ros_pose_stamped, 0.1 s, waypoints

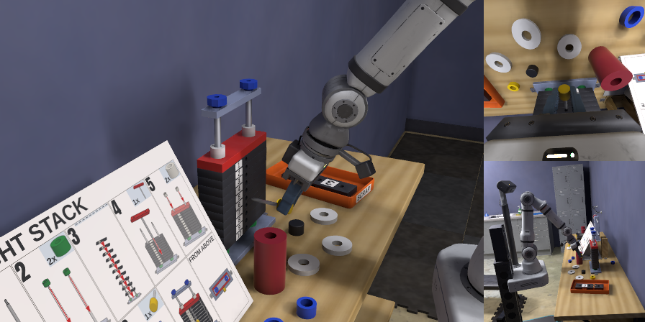R 443 -57 932, 39 -10 -91, 25 97 0, 22. Camera 347 801 1378, 19 -90 -39, -98 -21 0
pose: {position: {x: 0.4430, y: -0.0572, z: 0.9325}, orientation: {x: 0.125, y: 0.970, z: -0.026, w: 0.205}}
gripper: {position: 0.0221}

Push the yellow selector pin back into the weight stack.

pose: {position: {x: 0.4592, y: -0.0625, z: 0.9316}, orientation: {x: 0.128, y: 0.970, z: -0.027, w: 0.205}}
gripper: {position: 0.0004}
